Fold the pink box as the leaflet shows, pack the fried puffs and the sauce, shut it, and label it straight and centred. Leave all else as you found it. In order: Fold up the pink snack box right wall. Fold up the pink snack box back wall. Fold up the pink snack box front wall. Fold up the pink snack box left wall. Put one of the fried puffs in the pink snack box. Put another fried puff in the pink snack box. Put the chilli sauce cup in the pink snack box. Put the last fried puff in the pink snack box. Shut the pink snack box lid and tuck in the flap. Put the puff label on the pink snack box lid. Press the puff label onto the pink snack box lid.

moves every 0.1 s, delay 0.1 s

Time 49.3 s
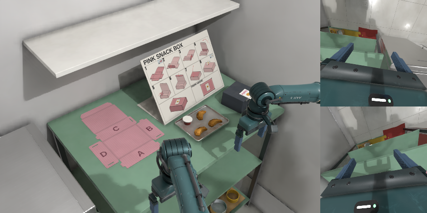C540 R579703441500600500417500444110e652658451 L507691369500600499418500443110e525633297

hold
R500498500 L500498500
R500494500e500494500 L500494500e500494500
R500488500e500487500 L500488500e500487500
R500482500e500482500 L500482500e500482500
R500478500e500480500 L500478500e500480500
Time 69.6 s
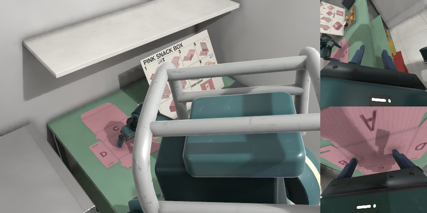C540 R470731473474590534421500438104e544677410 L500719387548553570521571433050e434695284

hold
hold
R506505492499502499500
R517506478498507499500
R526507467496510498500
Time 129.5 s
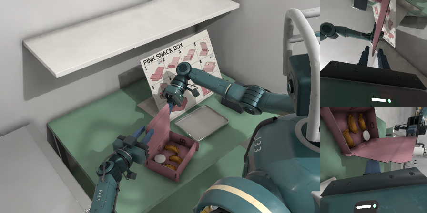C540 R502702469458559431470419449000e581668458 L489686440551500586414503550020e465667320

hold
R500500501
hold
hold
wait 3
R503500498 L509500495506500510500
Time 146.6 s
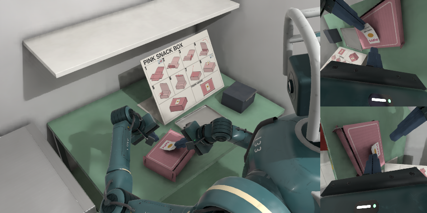C540 R515709444439571536442429540000e615704423 L496705447546581536421556474000e476668353

hold
hold
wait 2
R500500499
hold
hold
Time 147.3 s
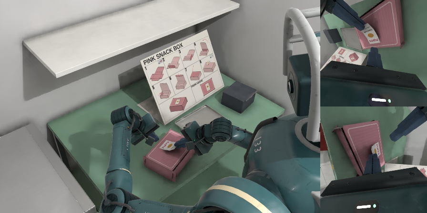C540 R515709444439571536442429540000e615704423 L496705447546581536421556474000e476668353

hold
R500500499500499500500
R501501499
R501503499
R501506499
R501507499
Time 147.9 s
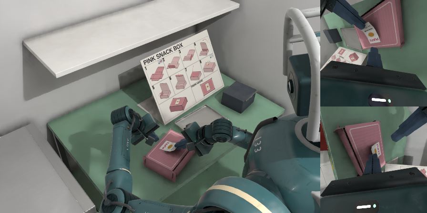C540 R515710444439571536441429540000e616704423 L496705447546581536421556474000e476668353

R501506499
R501504500
hold
hold
hold
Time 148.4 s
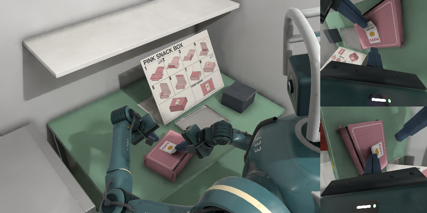C540 R515713444439571536441429540000e617704422 L496705447546581536421556474000e476668353

L510509504
L519517508
L520519509
L517517507500499500500
L512515504
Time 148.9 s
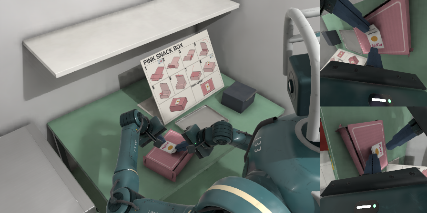C540 R515713444439571536441429540000e617704422 L503712450546581536421556474000e479670355

L507513503
L503511501
L501510500
hold
R500500500500499500513
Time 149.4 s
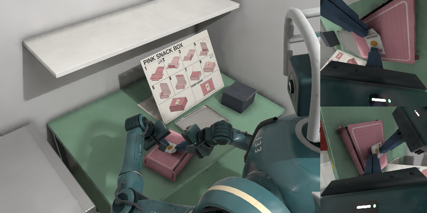C540 R515712444439571536441429539000e617704422 L506717451546581536422556473000e481673356

R498499500
R497497501
hold
R500499501
R504495499
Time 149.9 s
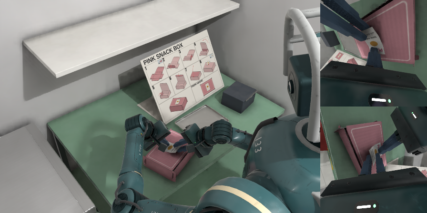C540 R515712444439571536441429539013e616704422 L506717451546581536422556473000e481673356

R509491498
R514488502e508498506
R518486508500500500540e512496511
R523484518500501500540e517493515
R527481527499501500540
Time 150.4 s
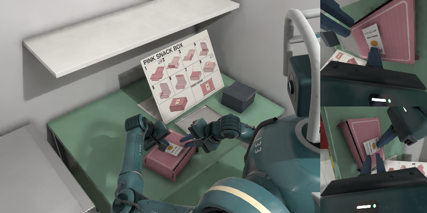C540 R522705445439570536441429539019e620703425 L506717451546581536422557473000e481673356

R531478533499500500536 L500501499
R533475537 L502497498
R534474538e530479523 L511496493
R533475536e529478521 L518498488
R520485522 L514505491
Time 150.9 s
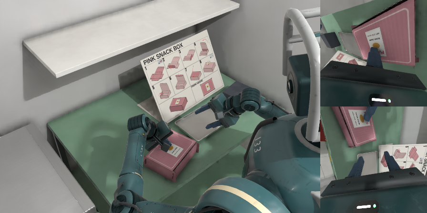C540 R540692464439571535441429539060e635695436 L509716449546581536422556473000e481673355

L505509497
L500508499
R499501500 L499506499
L499501499
L501497498
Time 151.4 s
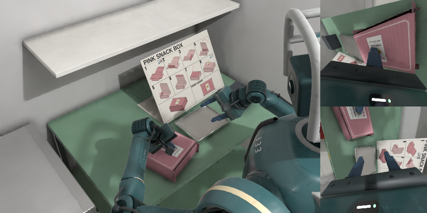C540 R543689467439571535441429539060e639691438 L511717447546581537422557473000e481675352

L510496493
L517498488
L513505491
L505509497
L501507500
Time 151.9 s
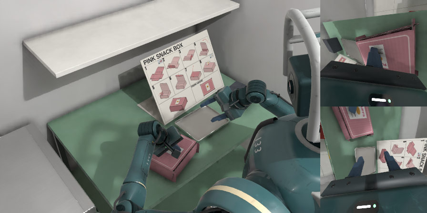C540 R543689467439571535441429539060e639692438 L516717443546581536422556473000e480677349

L499504500499500500540
L492489501499500500540
L483472501500500500540
L473464501501500500540
L467466500500501500534
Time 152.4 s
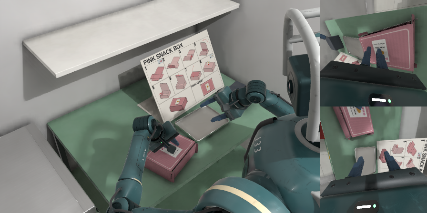C540 R543690467439571535441429540060e639692438 L511709444546581536422556473021e478674350

L463468500e490483502
L464471500
L478483499
hold
hold
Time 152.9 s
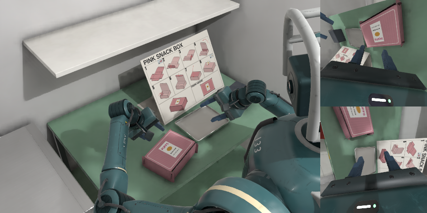C540 R543690467439571535441429539060e639691438 L496696444546581536422556474050e472665350

hold
hold
hold
hold
hold
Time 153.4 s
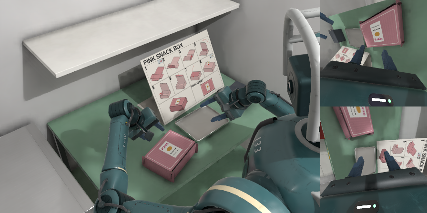C540 R543690467439571535441429540060e639691438 L496696444546581536422556474050e472665350

hold
hold
hold
hold
hold
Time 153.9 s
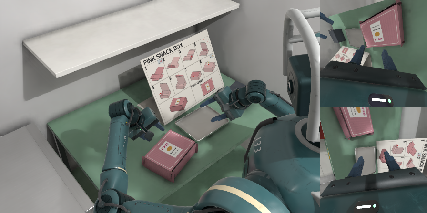C540 R543690467439571535441429540060e639691438 L496696444546581536422556474050e472665350

done
